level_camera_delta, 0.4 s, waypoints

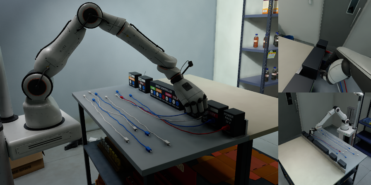R 280 438 1092, 33 93 18, 40 4 -92, 0, tips 19 54 176, 22 82 178, 10 64 89, -15 61 79, -31 59 72. Base. Camera 492, -1 28 96, 100 4 0

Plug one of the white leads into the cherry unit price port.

R509503508501499499500t505516495i503481493m500499500r501500501l501500500 B500500500
